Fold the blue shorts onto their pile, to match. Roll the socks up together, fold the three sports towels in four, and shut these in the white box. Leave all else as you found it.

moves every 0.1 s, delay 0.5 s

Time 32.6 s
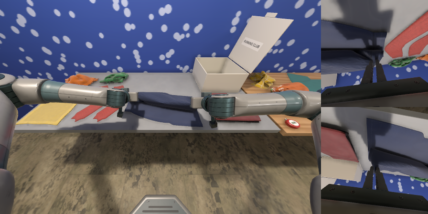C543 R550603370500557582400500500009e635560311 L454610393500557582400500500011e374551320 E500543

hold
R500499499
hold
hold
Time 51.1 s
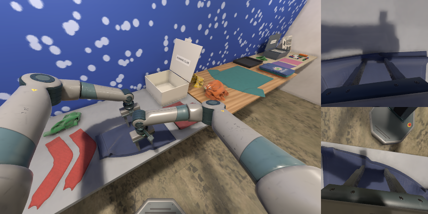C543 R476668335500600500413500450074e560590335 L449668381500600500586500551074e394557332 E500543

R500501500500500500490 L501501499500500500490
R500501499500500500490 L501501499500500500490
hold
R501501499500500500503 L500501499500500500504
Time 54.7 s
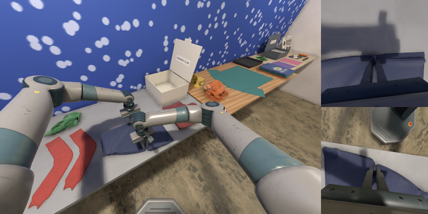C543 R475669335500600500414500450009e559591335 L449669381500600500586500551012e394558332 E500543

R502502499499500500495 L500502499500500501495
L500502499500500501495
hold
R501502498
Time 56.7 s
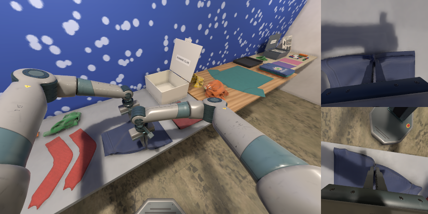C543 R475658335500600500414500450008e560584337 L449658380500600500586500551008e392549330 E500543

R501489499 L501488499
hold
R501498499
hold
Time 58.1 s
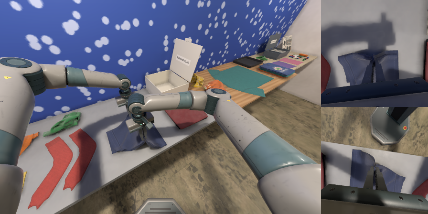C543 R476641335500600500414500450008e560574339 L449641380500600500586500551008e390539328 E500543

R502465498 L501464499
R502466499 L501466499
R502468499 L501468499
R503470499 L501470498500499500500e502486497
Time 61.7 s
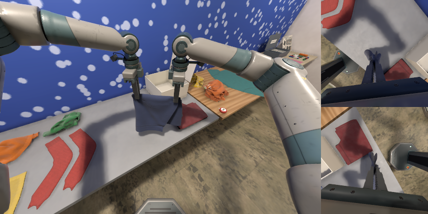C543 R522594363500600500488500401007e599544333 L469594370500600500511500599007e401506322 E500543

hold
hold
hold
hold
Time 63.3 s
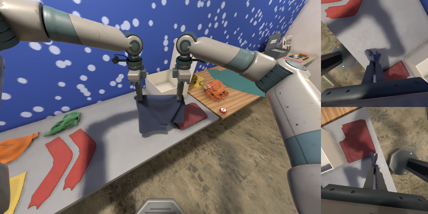C543 R525594367500600500500500400007e600545333 L472594367500600500499500600007e404504322 E500543

B502480511
B503473515
B504466518
B505459522
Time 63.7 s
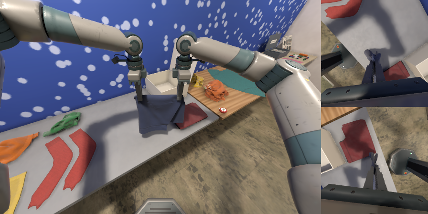C543 R525594367500600500500500400007e601545332 L473594367500600500499500600007e404504322 E500543

B506453526
R501499499500499500500 B507447529
B508442531
B508438533
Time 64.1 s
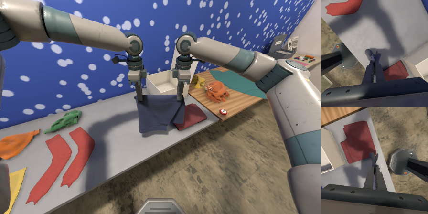C543 R525594367500600500500500400007e601545333 L473594367500600500499500600007e404504322 E500543

B509435535
B509432537
B510430538
B510429539
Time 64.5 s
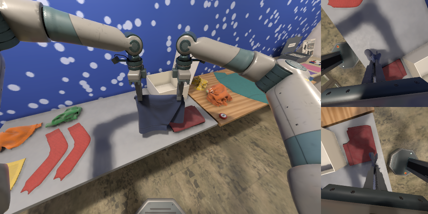C543 R525594368500600500500500400007e601545333 L473594367500600500499500600007e404504322 E500543

B510429539
B509430539
B509431538
R499498498 B509433536
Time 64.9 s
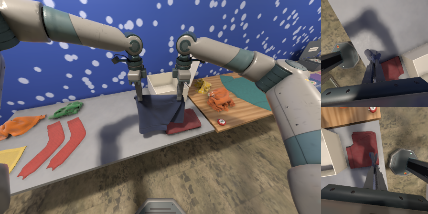C543 R525594368500600500500500400007e601545333 L473594367500600500499500600007e404504322 E500543

L499499499 B509436534
B508440533
B507445530
B506451527
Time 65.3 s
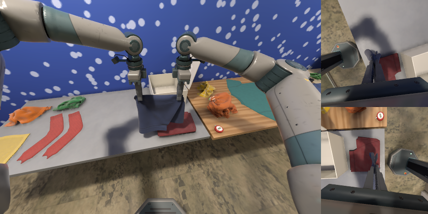C543 R525594367500600500500500400007e600545333 L472594367500600500499500600007e403504322 E500543

B506456524
B505462521
B503469517
B502477512
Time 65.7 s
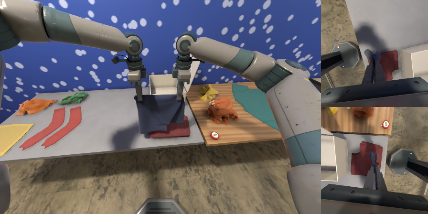C543 R525594367500600500500500400007e600545333 L472594367500600500499500600007e403504322 E500543

B502485508
B501493504
hold
hold
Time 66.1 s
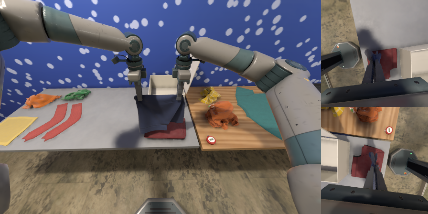C543 R525594367500600500500500400007e600545332 L472594367500600500499500600007e403504322 E500543

hold
hold
hold
hold
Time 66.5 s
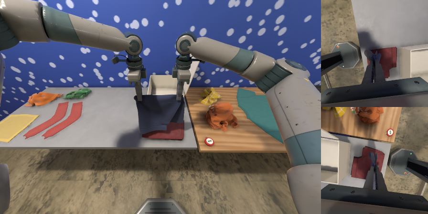C543 R525594367500600500500500400007e600545333 L472594367500600500499500600007e403504322 E500543

hold
E500502
E500512
E500523
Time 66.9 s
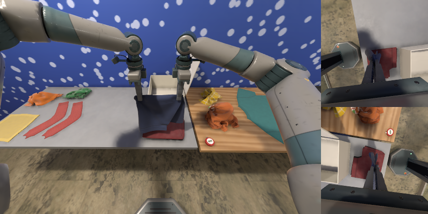C543 R525594367500600500500500400007e600545333 L472594367500600500499500600007e404504322 E500543

E500525
hold
hold
hold
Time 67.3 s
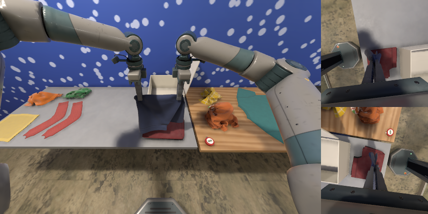C544 R525594367500600500500500400007e600544333 L472594367500600500499500600007e404504322 E500544

hold
hold
hold
hold
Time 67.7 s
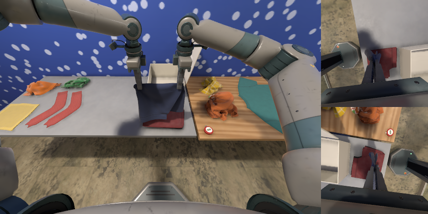C549 R525592368500600500500500400007e600543334 L472593368500600500499500600007e403502323 E500548

hold
B499502500
B497508500
B495518500
B492528500
B489537500
B486544501
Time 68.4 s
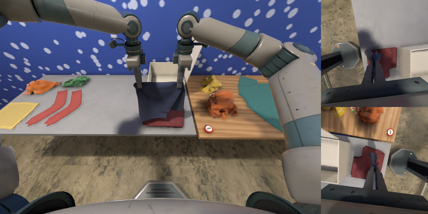C549 R525592368500600500500500400007e600543334 L472593368500600500499500600007e403502323 E500549

B484551500
B482557500
B480561500
B480564500
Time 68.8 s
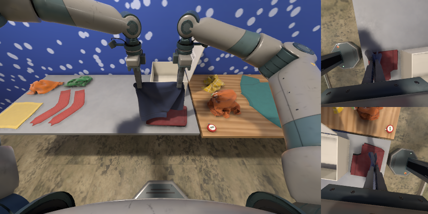C549 R524592368500600500500500400007e599543334 L472593368499600500499500600007e402502322 E500549

B480565500
B480565501
B480563501
B481560500
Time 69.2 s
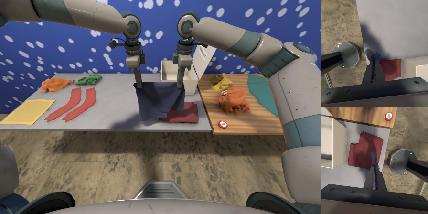C549 R525592368500600500500500400007e603543335 L472592368500600500499500600007e407502324 E500549

B482555500
B484549500
B487542500
B490533500
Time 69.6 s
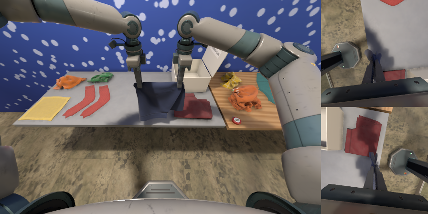C549 R525592368500600500500500400007e604543335 L473593368500600500499500600007e407502324 E500549

B492524501
B495515501
hold
hold
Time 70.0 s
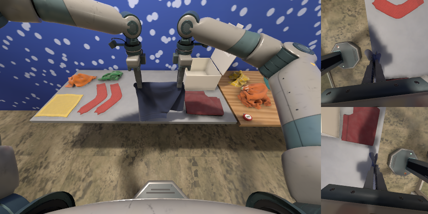C549 R525592369501600500500500400007e603543335 L473592369500600500499500600007e406502324 E500549

hold
hold
hold
hold
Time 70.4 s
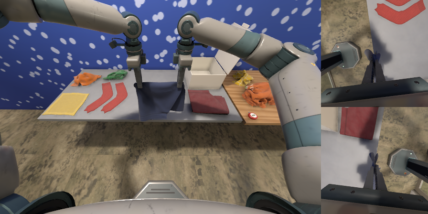C549 R526592369501600500500500400007e602543334 L473593368500600500499500600007e405502324 E500549

hold
hold
L501499499
hold
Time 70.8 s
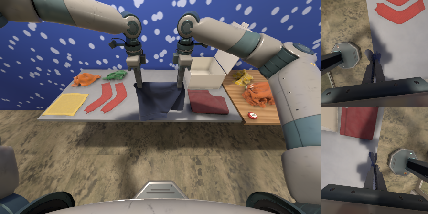C549 R525592368500600500500500400007e600543334 L472593368500600500499500600007e403502323 E500549

hold
hold
hold
hold
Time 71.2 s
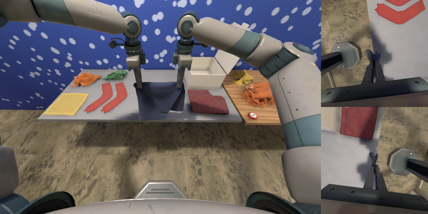C549 R525592368500600500500500400007e600543334 L472593368500600500499500600007e403502323 E500549

hold
hold
R500499499
hold
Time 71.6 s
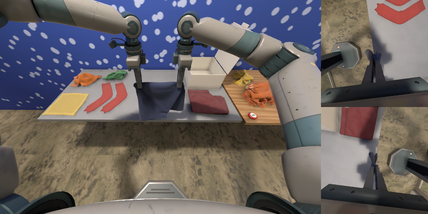C549 R525592368500600500500500400007e600543334 L472593368500600500499500600007e404502323 E500549

hold
hold
hold
hold
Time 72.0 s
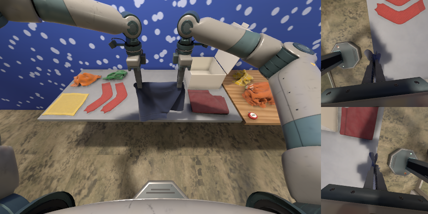C549 R525592368500600500500500400007e600543334 L472593368500600500499500600007e404502323 E500549

R500506497e502499499 L500506497
R500513495e504497498 L500513496
R501521493e505501498 L500521494
R500524492e504507499 L499524493
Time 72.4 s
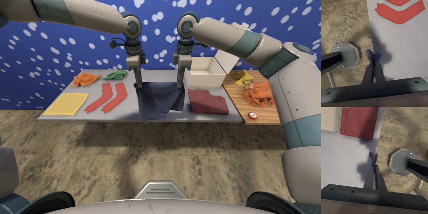C549 R525592368500600500500500400007e600543334 L472593368500600500499500600007e404502323 E500549

R500528492 L499528492500501500500
R500529493 L499529493
R500529494500501500500 L500529494
R500528495 L500528496e502515508
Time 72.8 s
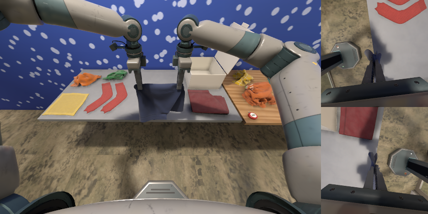C549 R525598367500600500500500400007e602542333 L473598367500600500499500600007e404504324 E500549

R500526498 L500526499e504514508
R501524502 L500524502e505515509
R500523506 L500523506e505516509
R500523510 L500523509e506518510
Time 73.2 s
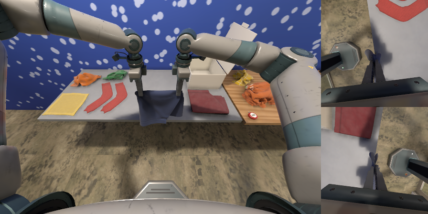C549 R525607365500600500500500400007e603547333 L472607365500600500500500600007e403509326 E500549

R500523512 L500523512e507519510
R500521514 L500521514e506519509
R500521514 L500521514e507519509
R500521514 L500521514e508519509
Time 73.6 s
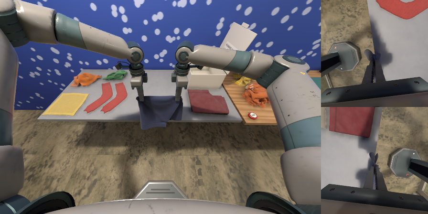C549 R525617366500600500499500400007e603553333 L472617366500600500500500600007e404514329 E500549

R500521516e491519502 L500521516e509520509
R500522519 L500521518e509522509
R500522521 L499522521e510523509
R500522522 L500522523e512523509
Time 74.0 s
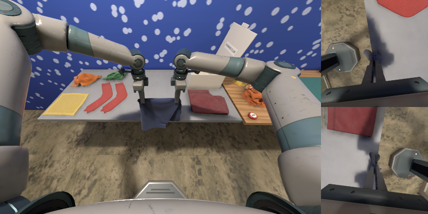C549 R525625371500600499499499400007e601558334 L472625371500600500500500600007e407520332 E500549

R500522523 L500522524
R500522524 L500522524
R501522525 L499522525
R500521525 L500521525
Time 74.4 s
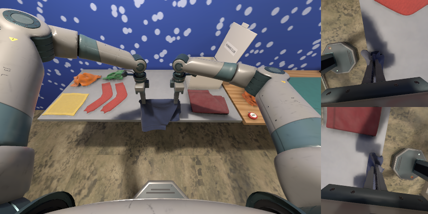C549 R525634378500600499499499400007e598563335 L472634378500600500500500600007e410527335 E500549

R500520526 L500520525
R500520525 L500520525
R501518525 L500519524e519527506
R500518524 L499518523e519526505
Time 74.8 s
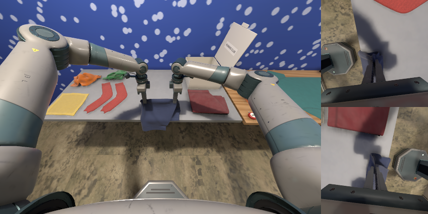C549 R525642387500600499499499400007e593568336 L472642387500600499500501600007e414536338 E500549

R500516522 L500516522e522524505
R500516520 L500516521
R500514519 L500514520
R500512518 L500513518
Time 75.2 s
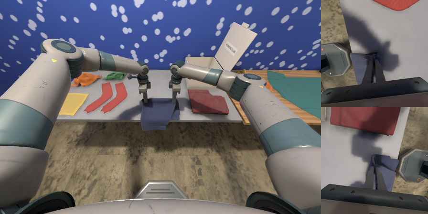C549 R525650396500600499499499400007e586572337 L473650396500600499501501600007e420545340 E500549

R500510515 L500511515
R500509511 L499509511
R500505506 L499505507
R500502502 L500501503
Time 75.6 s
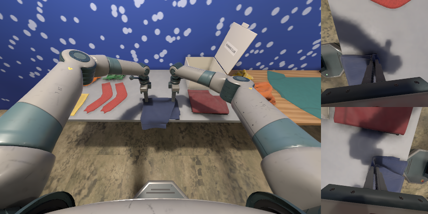C549 R525656404500600499499499400007e578575338 L473656404500600499500501600007e426553342 E500549

hold
hold
hold
hold
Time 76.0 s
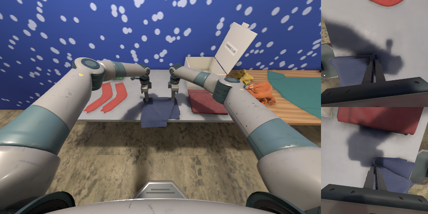C549 R525660409500600499499499400007e571577339 L473660409500600499501501600007e431559342 E500549

hold
hold
hold
hold
hold
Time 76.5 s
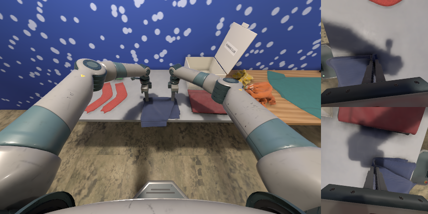C549 R525660410500600500499500400007e571577339 L473660410500600500501500600007e431559342 E500549

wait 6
R500498499500500500515 L500498499500500500515
R499498499500500500538 L500498499500500500538
R499497499 L500497498
R499495498501500500513 L499496498500500500508
R500490497 L499490498501500500500
R500484497501500500509 L500484497501500500509
R500476496502500500500 L500475496502500500500
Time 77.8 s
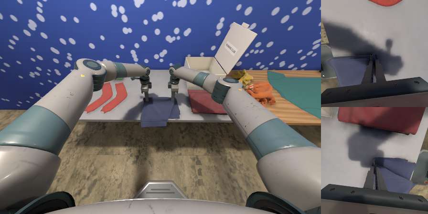C549 R525660410500600500499500400024e571577339 L473660410500600500500500600035e432559342 E500549

R500471495503500500508 L500470495503500500508
R501470495503500500500e513484501 L500470494503500500500e490475499
R500472494504500500505 L500473494504500499505e490476498
R499479491505499501500 L500479492505500499500
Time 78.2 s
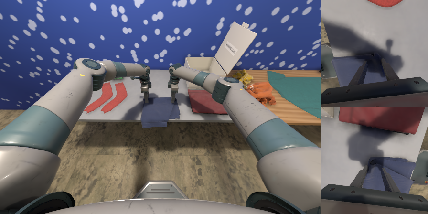C549 R525658409500600501499501400061e573575339 L472658410500600500500500600062e430557342 E500549

R498484488507499502505 L499484489507500499505
R497488484509499502500 L498488484509501498500e473483493
R496489480512499502505 L497489479512501498505e466485491
R494490475514499503500 L497489474515501497500e460487488
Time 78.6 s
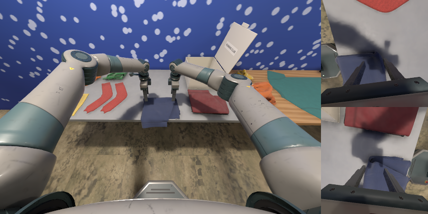C549 R525649408500600504499504400075e579570339 L473649409500600504501496600075e425547341 E500549

R493490472516499504505 L497489471516501496505e458491486
R492491469517499504500 L497490468518502496500e459493485
R491491467519498504505 L497491467518502496505
R491492466519498504500 L497492466519502496500
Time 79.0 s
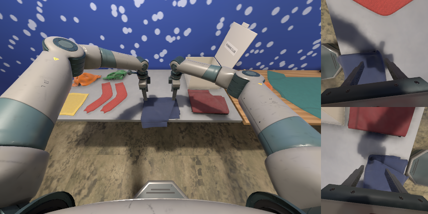C549 R524643404499599514500514401085e589568337 L472643405501599514501486599085e415539339 E500549

R491493465519498504505 L497493466519502495505
R491494467518498504500 L497493467519502495500
R491495468518498504500 L497494468518502496500
R491497469517498504500 L498496469517502497500
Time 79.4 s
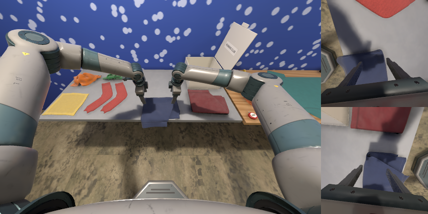C549 R522640395495594534500534406095e602568332 L470640395506594534501465594095e400535334 E500549

R492499468516497503500 L498499469517502497500
R492502466516497502500 L498502467517503497500e485536493
R491504465516497502500e499520496 L498504465517503497500e487540493
R490507463517497502500e494534491 L498506464517503498500e485553489
